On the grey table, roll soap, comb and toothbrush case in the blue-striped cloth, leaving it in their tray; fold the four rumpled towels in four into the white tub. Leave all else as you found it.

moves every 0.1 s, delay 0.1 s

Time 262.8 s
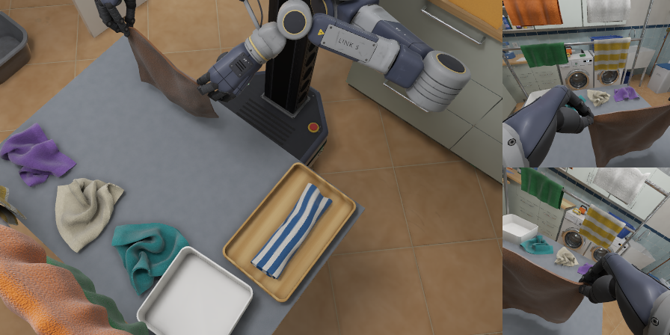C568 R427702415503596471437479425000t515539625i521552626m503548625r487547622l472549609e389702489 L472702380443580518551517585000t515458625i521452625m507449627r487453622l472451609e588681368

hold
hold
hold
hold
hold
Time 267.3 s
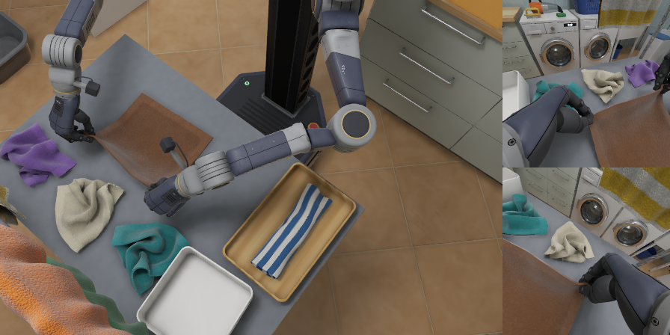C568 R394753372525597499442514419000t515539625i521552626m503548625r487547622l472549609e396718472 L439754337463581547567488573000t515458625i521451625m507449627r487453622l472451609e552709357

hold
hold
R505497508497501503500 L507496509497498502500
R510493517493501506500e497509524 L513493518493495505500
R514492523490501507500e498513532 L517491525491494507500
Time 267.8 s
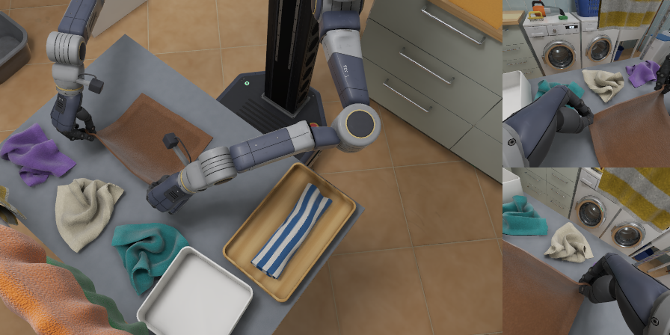C568 R395753374522597495441509420000t515539625i521552626m503548625r487547622l472549609e396719474 L441753339461581543566492575000t515458625i521451625m507449627r487453622l472451609e554709357

R515492525489500508500 L518492528490495507500
R515495525490500508500 L517495528490496506500
R515497524490500507500 L516497527490497506500
R516499524490499507500 L517499527489498506500
R516501525490499508500e516522534 L518500527488498506500
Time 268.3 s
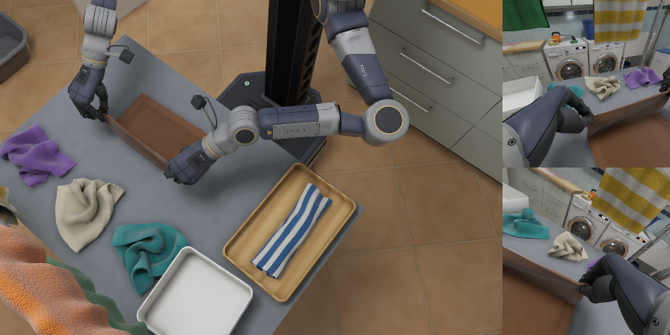C568 R402750387507597475442484420000t515539625i521552626m503548625r487547622l472549609e398729492 L450750353448582523559515579000t515458625i521451625m507449627r487453622l472451609e570712361

R516504525490499507500e520523535 L518503527488498505500
R516506525490499507500e526525535 L517506526488499505500
R515510524491499507500 L516509524488498504500
R515512523492499506500 L516511524489498504500
R514514522492499506500 L516514523490498503500e516531542
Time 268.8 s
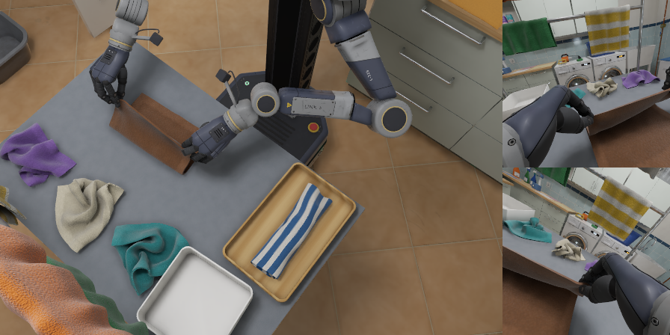C568 R410753399495590458447462425000t515539625i521552626m503548625r487547622l472549609e411743512 L458753366440580503553538576000t515458625i521451625m507449627r487453622l472451609e581734377

R513515521492499506500 L515516523490498503500e516526545
R513517520492499506500 L514517522490498503500e515522548
R512519520492499505500e534499535 L513518520490498503500e515514542
R511519518494499504500e525493530 L512518518491498502500e514506532
R509519516495500503500e507485525 L511518517493498502500e512502525
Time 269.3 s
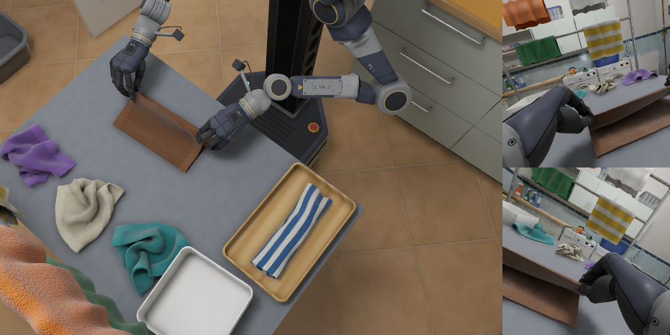C568 R416761409486582444453445431000t515539625i521552626m503548625r487547622l472549609e433749532 L466762377435575486547554569000t515458625i521451625m507449627r487453622l472451609e589748402

R508517514496499503500e492479520 L509516514494498501500e510498513
R508514511496499503500e488481515 L508514512495499500500e506487482
R505508507e492488508 L505508508497500501500e502484469
R502503503e496495503 Le499491481
hold
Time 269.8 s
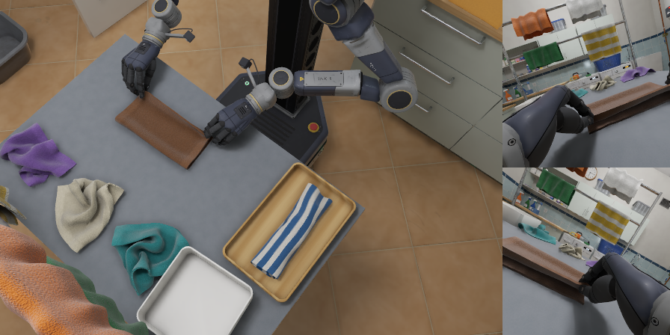C568 R420768414483577439456438435000t515539625i521552626m503548625r487547622l472549609e433742541 L469768383434572478545561565000t515458625i521451625m507449627r487453622l472451609e593744402

hold
hold
hold
hold
R500498500
hold
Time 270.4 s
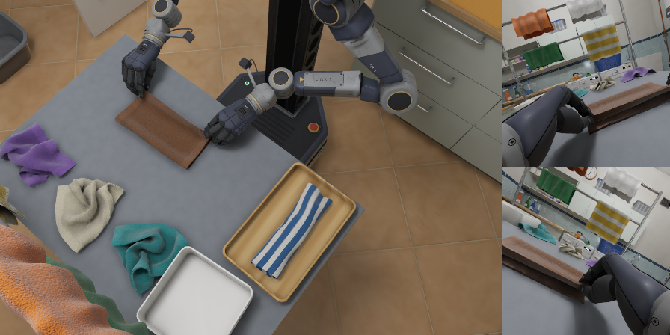C568 R420768414483577439456439435000t515539625i521552626m503548625r487547622l472549609e433741541 L469768383434572478545561565000t515458625i521451625m507449627r487453622l472451609e593744401

hold
hold
Rt504529486i498483492m502496497r500504501l499504501 Lt503472485i499512494m497509494r500496500l499497501
Rt501507495i499500498m500510500r499514501l498512501 Lt501495497i500493501m497495499r499485501l498487501
Rt500485500i500518500m500518501r499523501l499525501 Lt500517500i501482501m498484500r500477501l500475500
Rt500479500i500520499m501521501r500522499l501524499 Lt500524501i500479501m500481499r500479500l501480499
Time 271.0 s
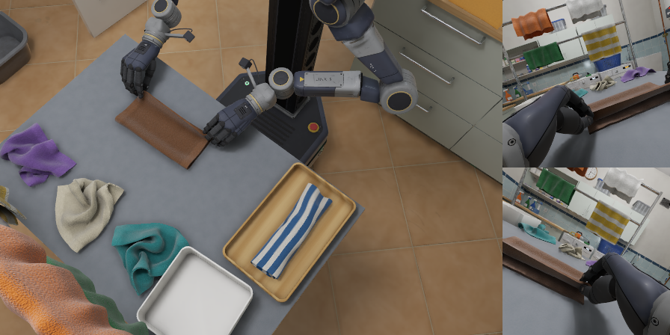C568 R420768414483577439456439435000t514540623i521555626m503554624r487556623l470557610e432741541 L469768383434572478545561565000t515457623i521447625m504445626r486444622l470443610e593744401

Rt501477501i500520499m501515500l503510499 Lt500524500i499482499m500482498r501488499
Rt500489500i500509499m501510500r501506499l502506499 Lt500511500i499483498m500486498r501493499l501494499
Rt500497500i500502500 Li499487498m500491499
Rt500501500
Lt500499500
